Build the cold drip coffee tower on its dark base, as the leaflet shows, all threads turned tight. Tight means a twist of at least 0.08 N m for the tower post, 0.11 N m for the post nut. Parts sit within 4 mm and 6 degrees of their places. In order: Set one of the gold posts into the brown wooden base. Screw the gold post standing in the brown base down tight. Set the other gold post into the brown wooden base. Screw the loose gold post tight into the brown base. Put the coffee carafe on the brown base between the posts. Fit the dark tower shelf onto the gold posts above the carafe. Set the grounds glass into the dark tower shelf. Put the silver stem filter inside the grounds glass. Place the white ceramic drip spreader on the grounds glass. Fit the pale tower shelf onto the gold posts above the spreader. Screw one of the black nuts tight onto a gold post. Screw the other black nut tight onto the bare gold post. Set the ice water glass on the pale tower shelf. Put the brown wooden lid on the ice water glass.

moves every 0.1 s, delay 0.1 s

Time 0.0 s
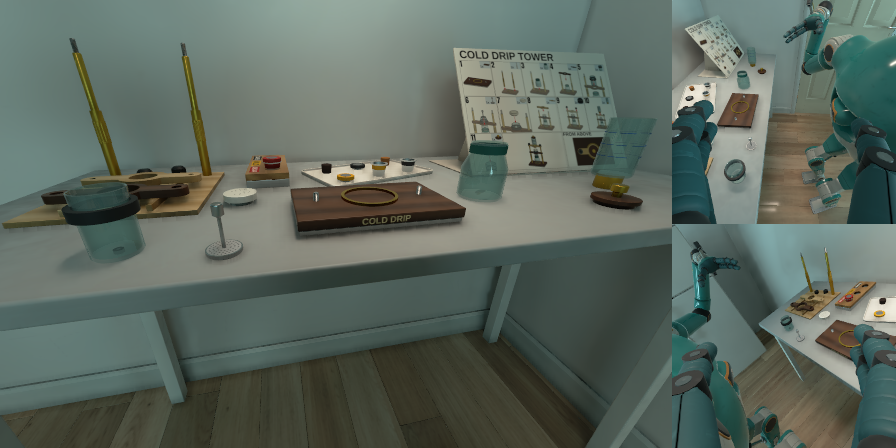C524 R555459286408527530538533586126t500425646i512574647m488574647e615517274 L429447276592534518520499402126t500575645i512426647m488426647e368484219 E476523

hold
R500497500 L500497500
R501491498501500500500e500492501 L501491499e504498507
R502482496502500501500e498485501 L501483499501500500500e507493510
R502474495504500502500e498479502 L501477499e508485509
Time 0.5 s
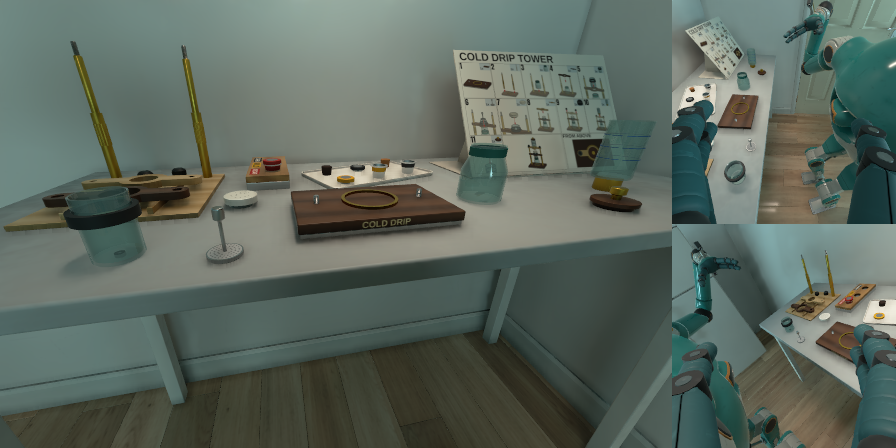C524 R555458285408525530538532587126t500425646i512574647m488574647e615517274 L430446276592534518520500402126t500575645i512426647m488426647e370486221 E476523

R503467493505500502500e502473504 L500473499e507480509
R504466492505500502500e503471504 L500473499500500501500e506478507
R504470492504500502500e500475502 L501476499e506479503
R504470491505500503500e499476502 L501478499e506479501
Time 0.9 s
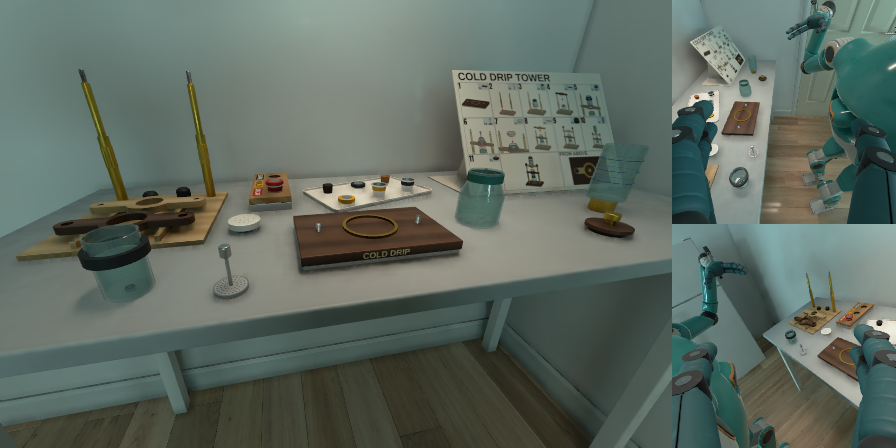C524 R557454281407520532537527589126t500425646i512574647m488574647e617515274 L430445274592535519520500402126t500575645i512426647m488426647e373487222 E476523

R504469490506500503500e499476502 L500479499501500500500e506480500
R504470489506500503500e499476502 L500481499e507481499
R505470488506500503500e499476501 L500481500e508480498
R507470486507500503500e498475501 L500481501e508479497
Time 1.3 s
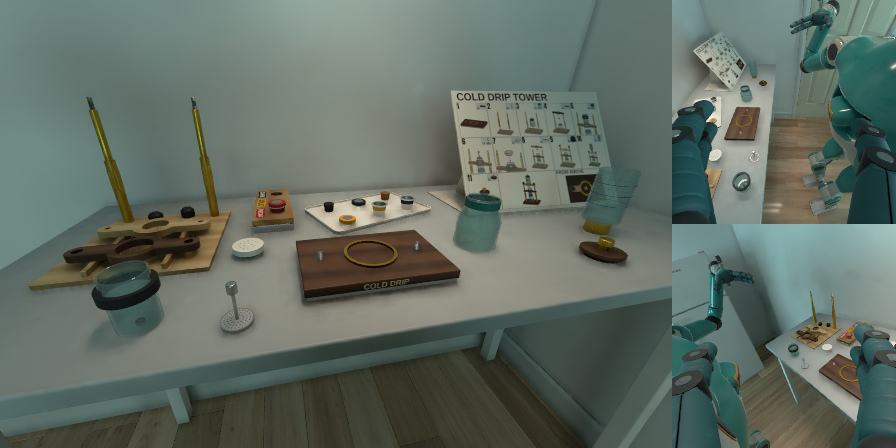C524 R560451275407513534536520591126t500425646i512574647m488574647e617515274 L431447272592534519520502402126t500575645i512426647m488426647e377489221 E476523

R508469484508500503500e498474501 L500482501499500500500e510479497
R507473485507500503500e495478500 L499488502e511482495
R504484490504500502500e493487499 L499497503498500500500e511489494
R501495496 L498504504
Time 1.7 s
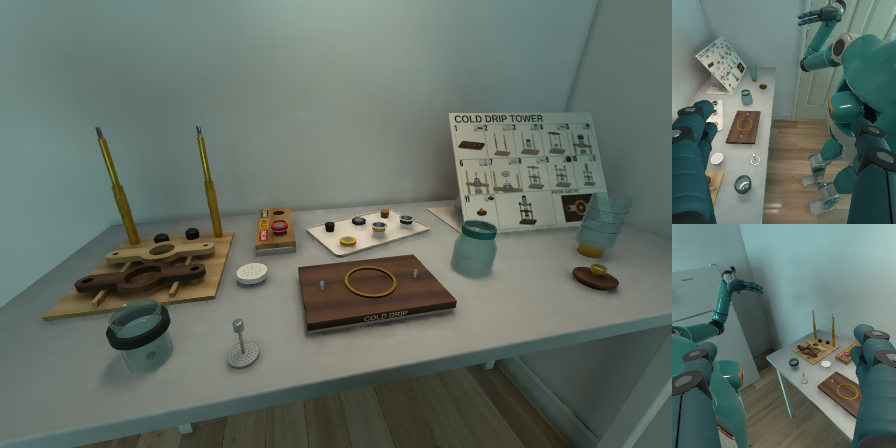C524 R563452268406506535535512593126t500425646i512574647m488574647e616518273 L431453272592535518519500402126t500575645i512426647m488426647e382494218 E476523

L499504503499500499500
hold
hold
hold
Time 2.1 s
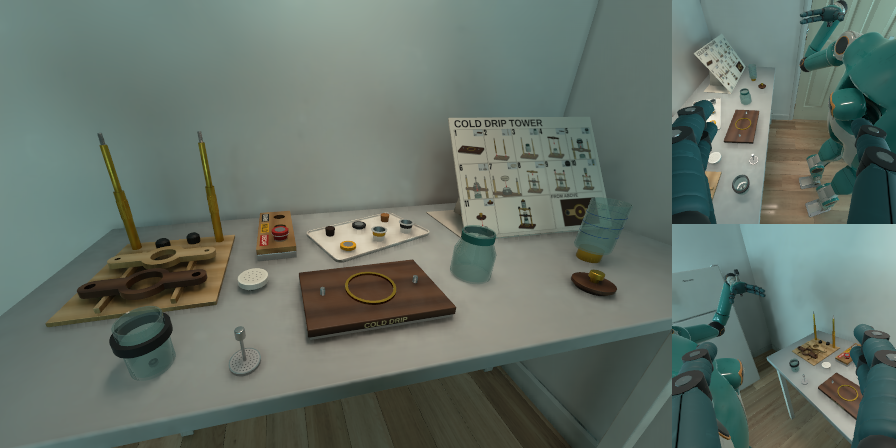C524 R563452268406506535535513593126t500425646i512574647m488574647e616519273 L431455273592534518519499402126t500575645i512426647m488426647e382495218 E476523

L506489500498499504500
L512478502496498507500
L519466504494497510500
L523460506492496512500
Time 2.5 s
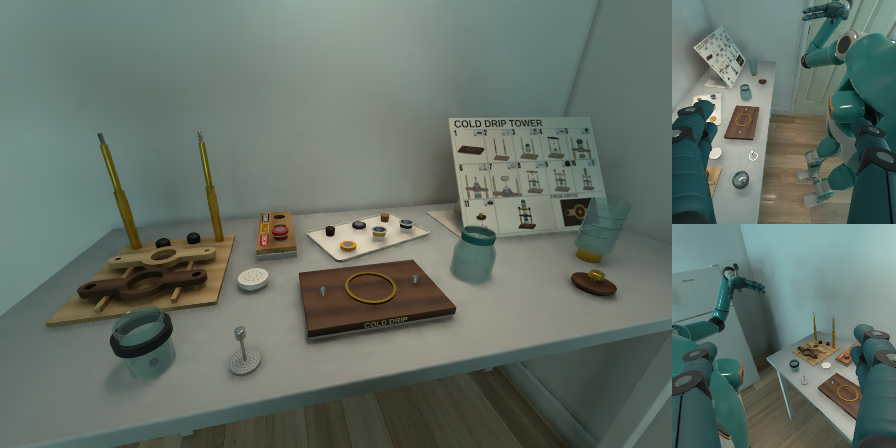C524 R563452268406506535535513593126t500425646i512574647m488574647e616518273 L436447274588543518522495403126t500575645i512426647m488426647e382484223 E476523

L526455506491496514500e505434519
L526455506491495514500e510429516
L525455505491495513500e516430513
L524459505492496512500e520433508
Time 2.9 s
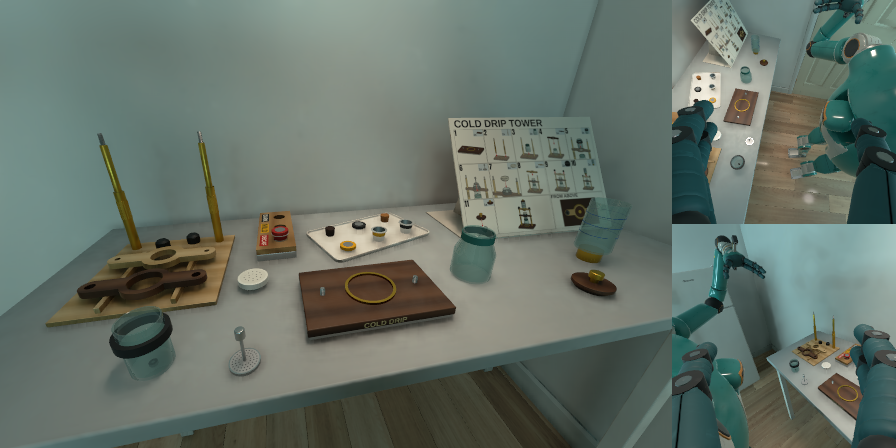C524 R563452268406506535535513593126t500425646i512574647m488574647e616519273 L446428277576563515530486406126t500575645i512426647m488426647e386454231 E476523

L519468504494497510500e518446502
L513477502496498507500e516464502
L506488501
hold
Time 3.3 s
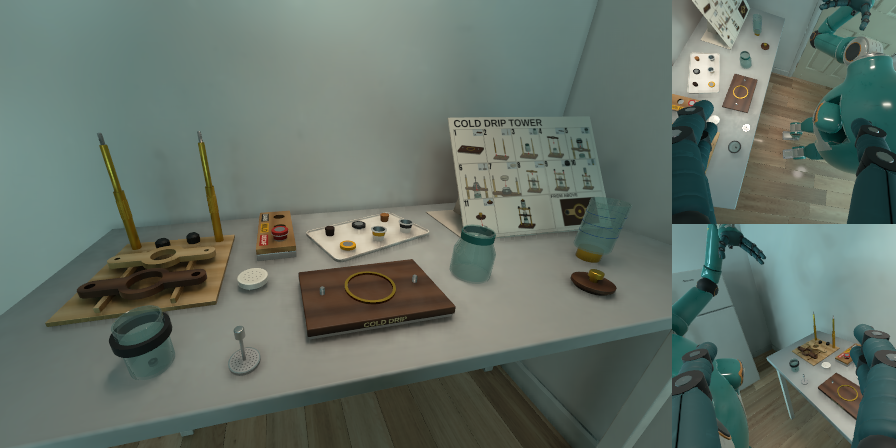C524 R563452268406506535535513593126t500425646i512574647m488574647e616518273 L452418278568572512535483408126t500575645i512426647m488426647e393437232 E476523

L500500500500499500500
hold
hold
B501500500
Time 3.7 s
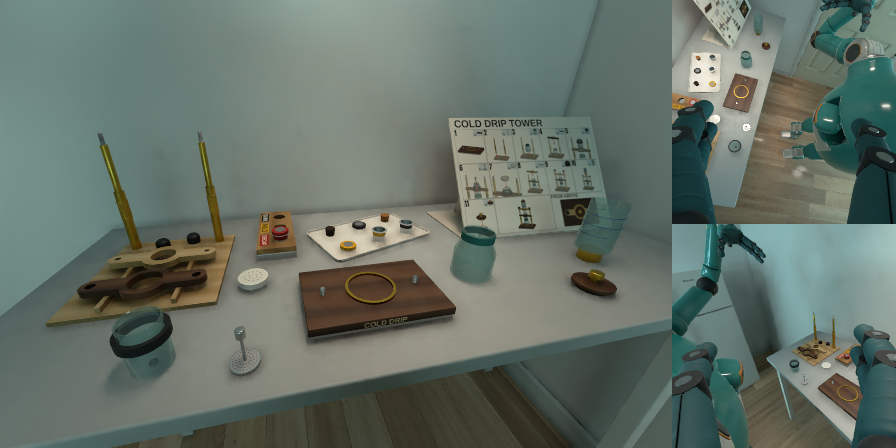C524 R563452268406506535535513593126t500425646i512574647m488574647e616518273 L452418278568572513535483408126t500575645i512426647m488426647e393437232 E476523

B509496503
B522491508
B533487511
B535487512
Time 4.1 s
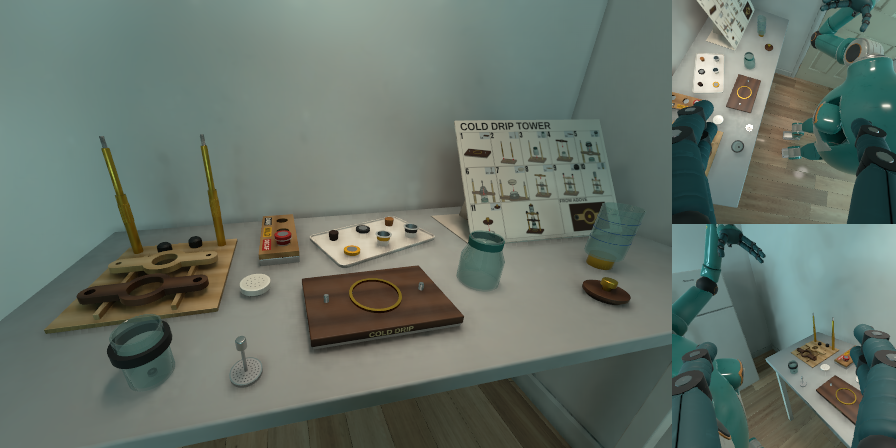C523 R563452267406506535535512593126t500425646i512574647m488574647e616519273 L452418278568572513536483408126t500575645i512426647m488426647e393437233 E476523

B526490509
B511495504
hold
hold
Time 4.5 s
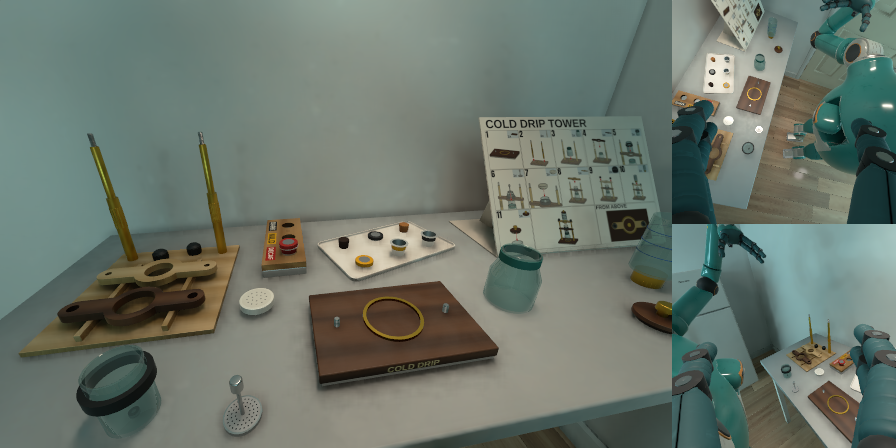C524 R563452268406506534535513593126t500425646i512574647m488574647e616518273 L452418278568572513535483408126t500575645i512426647m488426647e393437232 E476523

hold
hold
hold
hold
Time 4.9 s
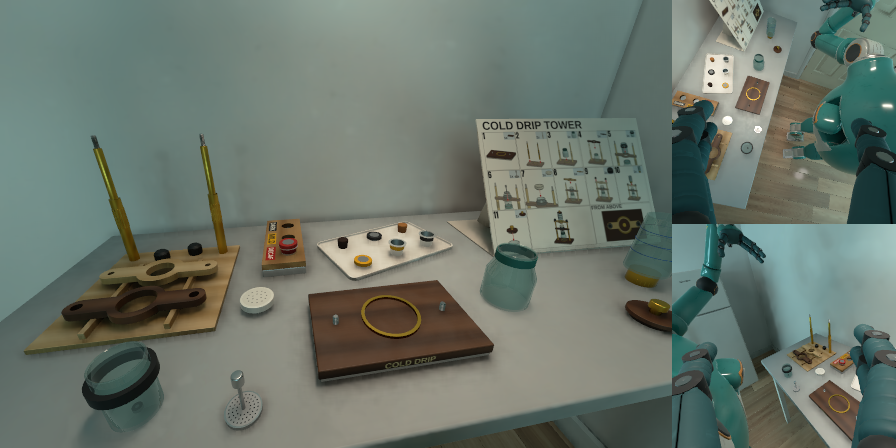C524 R563452268406506535535513593126t500425646i512574647m488574647e616518272 L452418278568572513535483408126t500575645i512426647m488426647e393437232 E476523

hold
L500500500 E510500
E531501
E554502
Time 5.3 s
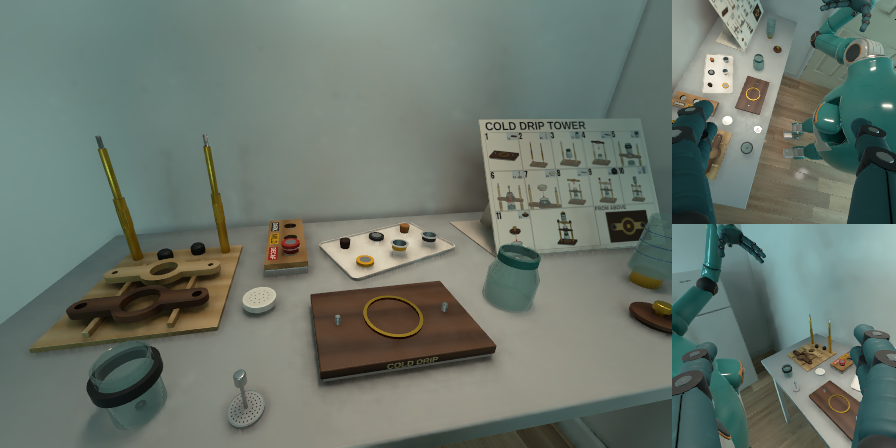C524 R565452265408506538539513591126t500425646i512574647m488574647e618518268 L454418280569572510531483407126t500575645i512426647m488426647e394437236 E478523

E562503
E548502
L500500500
hold
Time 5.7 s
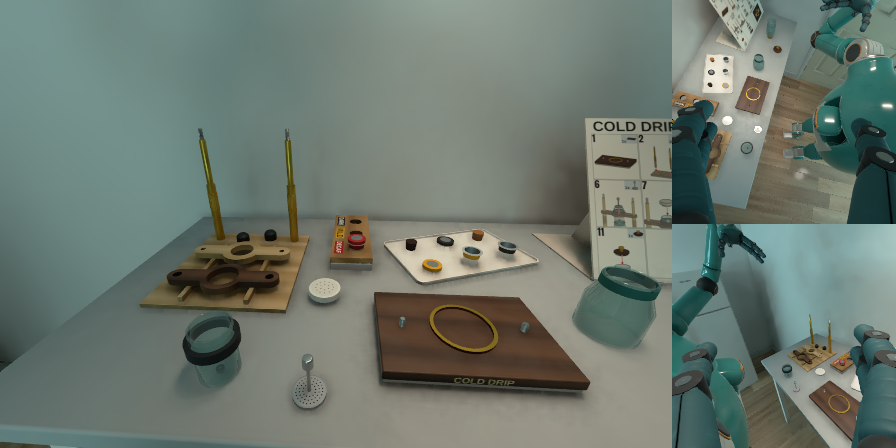C524 R572452250418506557558513581126t500425646i512574647m488574647e624518241 L467418288569572495511483402126t500575645i512426647m488426647e398437259 E491524

hold
hold
hold
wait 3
R498499499498499501500
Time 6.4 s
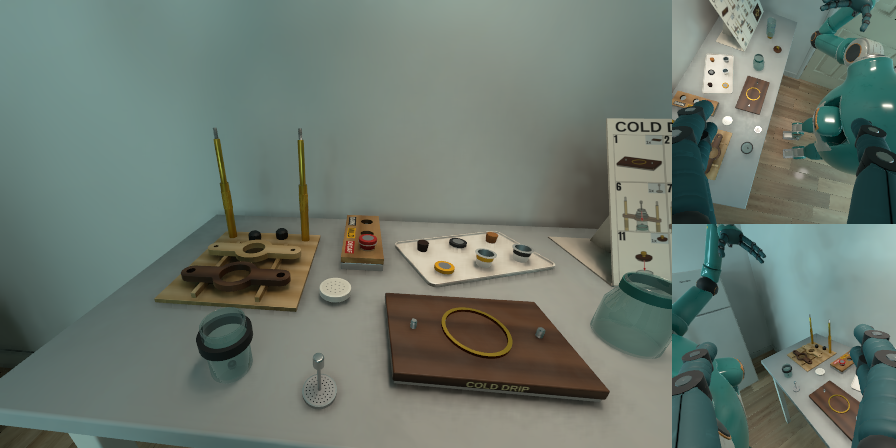C524 R572452249419506558559513580126t500425646i512574647m488574647e624518240 L468418289569572494509483402126t500575645i512426647m488426647e399437260 E491524

R495497498496497502500
R493496496494495504500
R491494494493494506500
R489492493490492507500
